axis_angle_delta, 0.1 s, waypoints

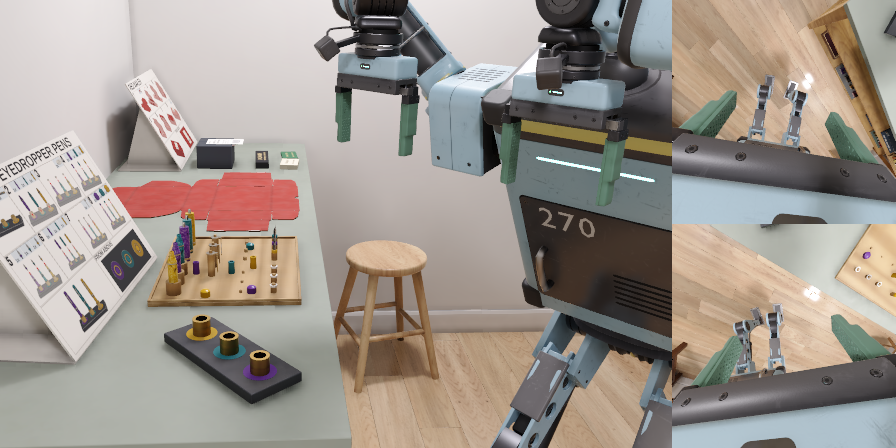R 352 -251 327, 0 0 -100, 0 -100 0, 110. L 364 41 326, 0 0 -100, 0 -100 0, 110. Base. Camera 1082 393 526, -68 -66 -32, -71 71 2

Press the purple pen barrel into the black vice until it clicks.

right position: 0.1 -0.4 -0.2
left position: 0.0 0.0 0.0
base: 0.0 0.0 0.0
